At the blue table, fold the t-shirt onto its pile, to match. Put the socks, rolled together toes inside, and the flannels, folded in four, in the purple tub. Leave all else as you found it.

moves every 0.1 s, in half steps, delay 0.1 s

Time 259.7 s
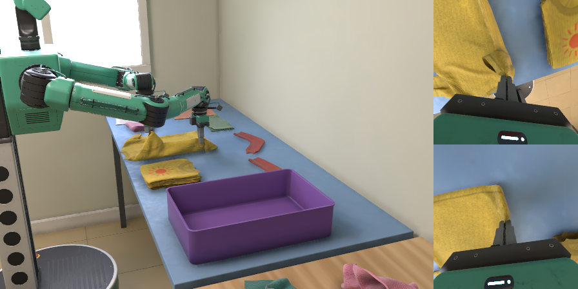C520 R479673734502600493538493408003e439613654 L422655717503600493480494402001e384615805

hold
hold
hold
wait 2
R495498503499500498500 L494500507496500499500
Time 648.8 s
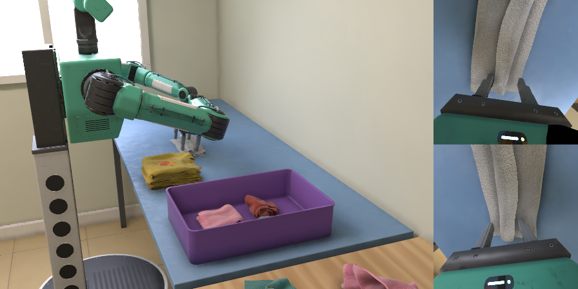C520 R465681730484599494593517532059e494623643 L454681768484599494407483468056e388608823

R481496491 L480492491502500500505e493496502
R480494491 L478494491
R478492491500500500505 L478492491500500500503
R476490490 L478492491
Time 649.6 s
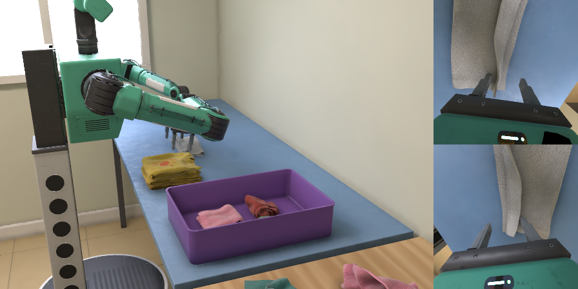C520 R456679727484599494593517532067e494624642 L444679765484599494407483468068e382606825

R474496490 L472496487
R474496490 L474496490
R476496490500500500503 L476496490
R476496490 L476496490
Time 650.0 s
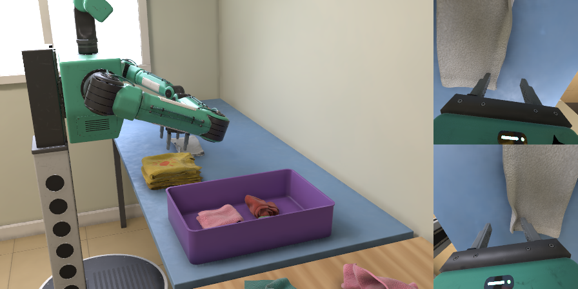C520 R451678725484599494593517532070e494625642 L439678763484599494407483468068e378606826

R478496491 L478496491500500500503
R481494491 L480494491
R483492492 L481492491
R485490492 L483490494
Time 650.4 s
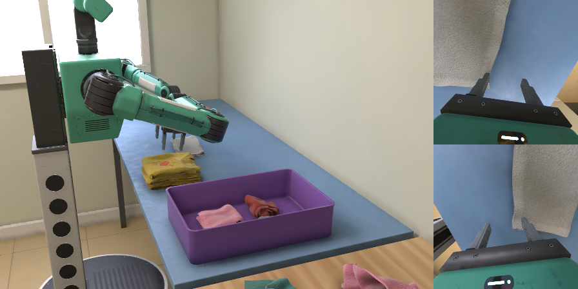C520 R447677723484599494593517532070e493625643 L434677762484599494407483468071e375606826

R485488492 L485486494
R487484493 L487484495
R491484494 L489486495
R493486494 L491486496
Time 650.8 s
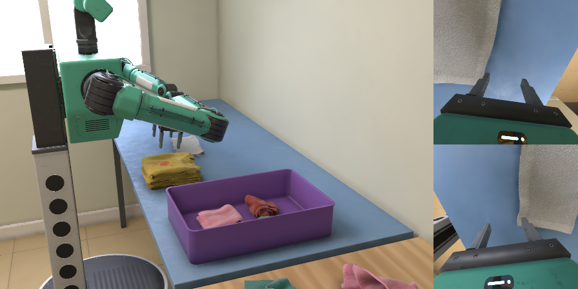C520 R444675722484599494593517532070e494625643 L432675761484599494407483468071e373604827

R493488494 L493488496
R495492495 L495492497
hold
hold
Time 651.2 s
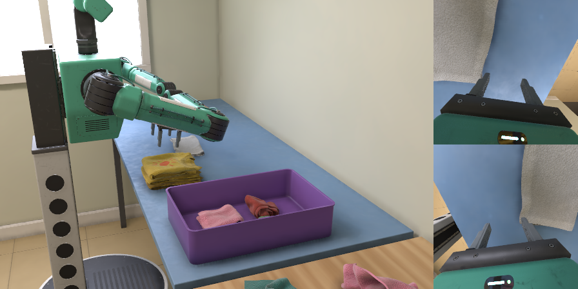C520 R443673722484598494593517532070e494624643 L431673761484599494407483468071e372604827

hold
R500494500500504498500 L498494501502500499500
R502490500501510496500 L497490505503500497500
R503488503501512494500 L498486510501500494500
R503488503501514494500 L499486512501500494503
R501488502501516494500 L498486516503500495500
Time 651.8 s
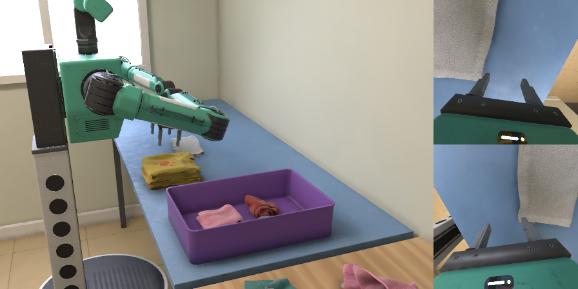C520 R444672722486599496596514526070e494623643 L430671763487599495406486468071e369602827

R503488503502516492500 L500484518503500495500
R505488503500516492500 L499484520501500494500
R505488505500518492503 L501484523502500492500
R505488505502520492500 L502484527504500493500
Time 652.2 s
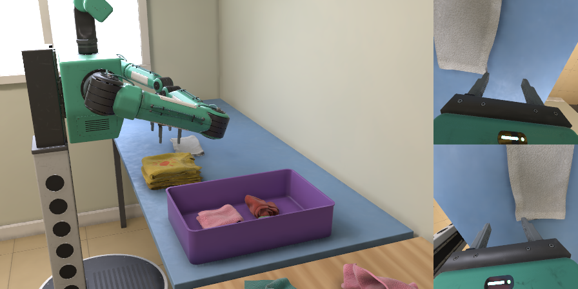C520 R445669724491600498599509513071e494622645 L431668767491600497406491468074e364599828

R505488505502520492500 L501484529504500493504
R507490506502520492500 L503488532504498491500
R508492508502522490500 L504490536504500491500
R508496510500524492500 L502492542501500494500
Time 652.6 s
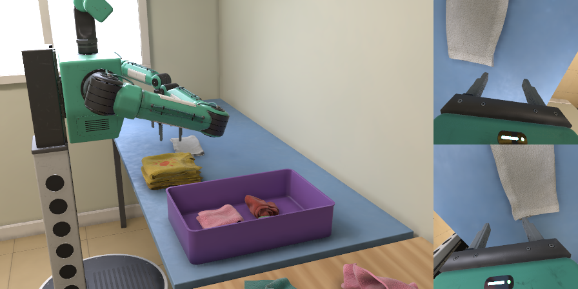C520 R447667725497600500600503498073e494621646 L431666774498600500406498467078e357596828

R506498510499526496500 L503494546501500496500
R507498512500528498500 L508496553
R509498513502530500500e496500507 L512494561
R509500513502532500500 L515494567
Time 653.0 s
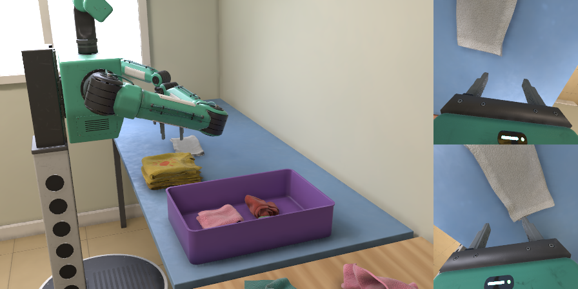C520 R449667728500600500597500477073e493621648 L433665786500600500406500467078e350594827

R509500514500532500500 L515496574
R508500516500532500500 L518496580
R510500517500532500500 L521496585
R510500517500532500500 L524494590
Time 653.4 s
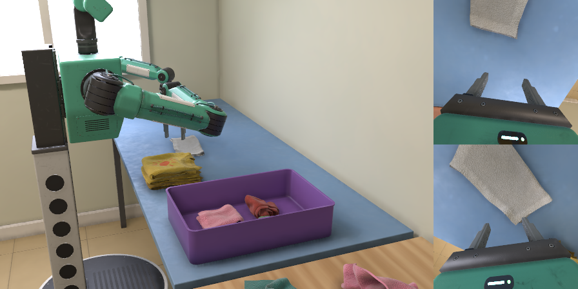C520 R451667732500600500589500454073e491622650 L437664803500600500406500467078e348592827

R510500517500532500500 L524496590
R510500517500532498500 L526496590
R508500516500532498500 L526496590e524502504
R508502516502530500500 L525496586500500500500e526498504
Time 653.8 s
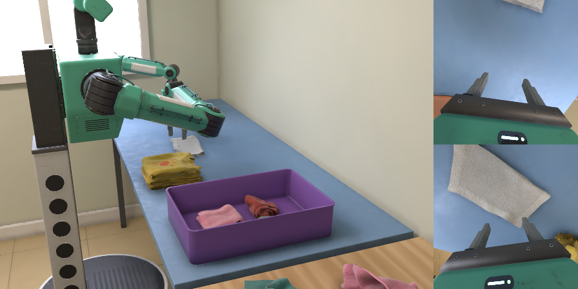C520 R454668737501600500575499434073e489624653 L443664824500600500406500467078e351593827

R509502514502530500500 L524494582
R509502513500530500500 L523496577
R507500512500528500500 L524498574
R505502512500526500500 L521498569
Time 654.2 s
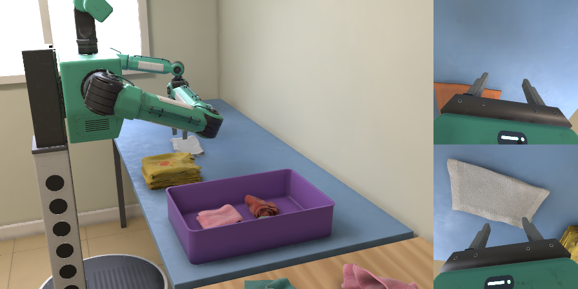C520 R456669740500600500558500418073e488626655 L448664842500600500406499467078e358594828

R505504512500522500500 L518500562
R506506510500520498500 L517504558
R506508508502518499500 L518508556
R506510508502516500500 L517512551
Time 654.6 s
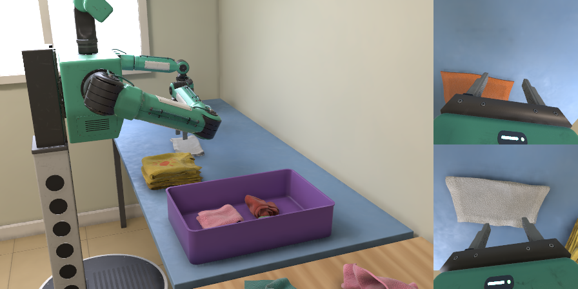C520 R457670743501600500543500410073e486627656 L453665857499600500406499467078e365596828

R505512505500516500500 L515514547
R503512505500514500500 L516514545
R503512505500514500500 L515514541
R505512505500514500500e496498507 L513512538
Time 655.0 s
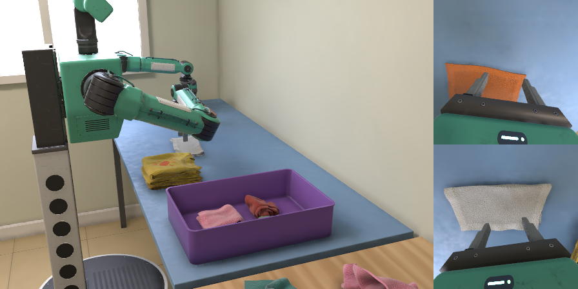C520 R459673745500600500532500405073e484629657 L456669868499600500406499467078e374598827

R503510505500512500500e497500505 L512512534
R503508503500510498500 L511510529
R501508502500510498500 L508510525
R500504500 L505504515
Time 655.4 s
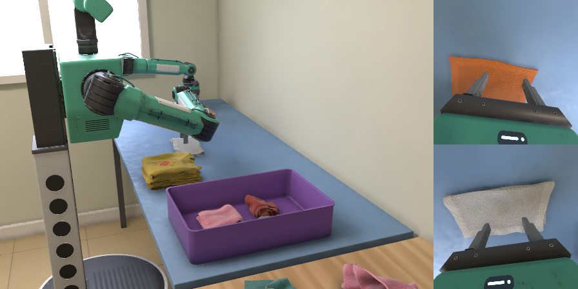C520 R460676746501600500524500403073e484630658 L459672875499600500406499467078e381601826

hold
hold
R499498498
hold
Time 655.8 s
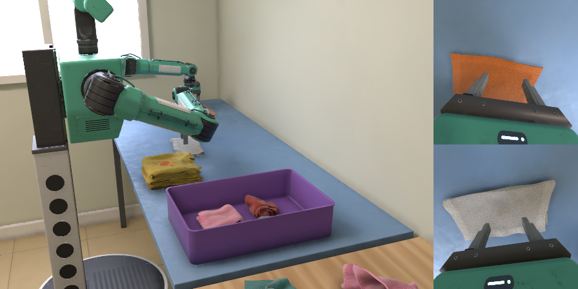C520 R460676747501600500522500402073e484630658 L460673877500600500406500467078e382601826

hold
R499510498
R499522498
R499528498
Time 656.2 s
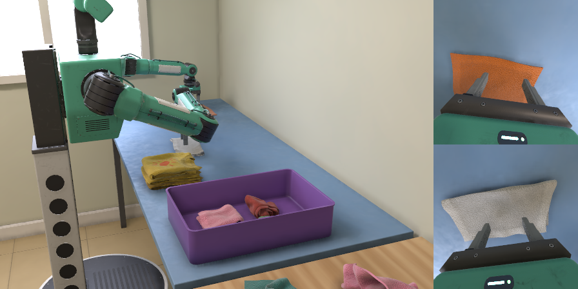C520 R460679747501600500522500402073e483631658 L460673877500600500406500467078e382601826

R499524496
R499514498
hold
R499498498
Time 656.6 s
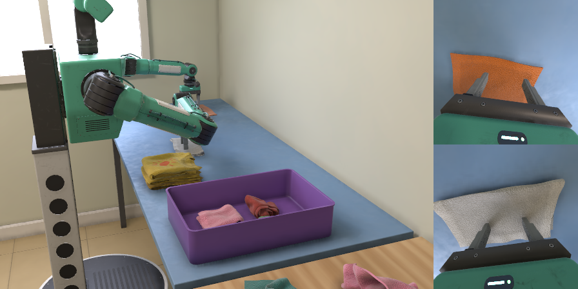C520 R460683747501600500522500402073e482633657 L460673877500600500406500467078e382601826

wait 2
R499500498
R499502498
R499504498
R500504498
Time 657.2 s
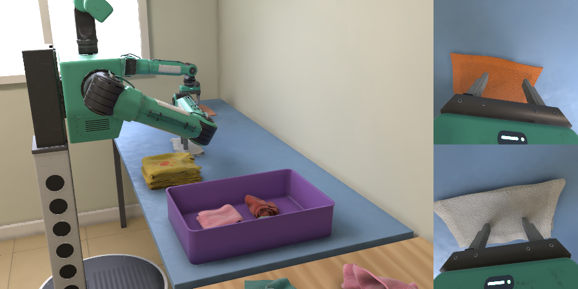C520 R460683746501600500522500402073e482633657 L460673877500600500406500467078e382601826

R499504498
R499504498502500500490
R499504498500500500490
hold
